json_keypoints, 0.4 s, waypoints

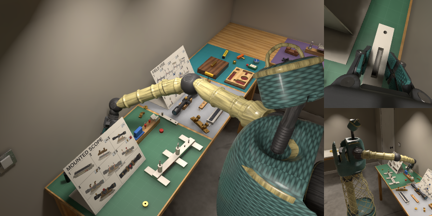R 950 -121 30, -1 52 -85, 100 0 -1, 44. Base. Camera 46 705 1347, 39 -63 -66, -85 -53 1
{"arm": {"points": [951.5, -183.9, 131.9, 918.3, -121.3, 30.0, 982.0, -121.0, 29.4]}, "base": [0.0, 0.0, 0.000]}

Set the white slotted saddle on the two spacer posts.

{"arm": {"points": [948.4, -190.1, 156.2, 920.0, -127.5, 54.3, 974.0, -127.2, 53.7]}}
